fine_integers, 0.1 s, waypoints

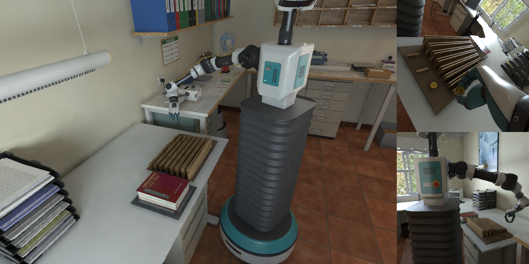R 234 -592 140, 1 5 -100, 59 81 4, 18, tips 14 31 124, 24 64 125, 6 63 125, -10 43 56, -22 42 51. Base. Camera 1012 553 864, -55 -66 -51, -75 66 -4
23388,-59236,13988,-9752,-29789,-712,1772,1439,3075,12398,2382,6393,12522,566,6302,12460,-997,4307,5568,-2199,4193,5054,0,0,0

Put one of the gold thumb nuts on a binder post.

24660,-59220,20207,-4470,-30319,-1107,343,1577,4766,11906,2268,5421,12244,560,5488,12244,-1009,4333,5558,-2133,4108,5132,-13,-4,-8
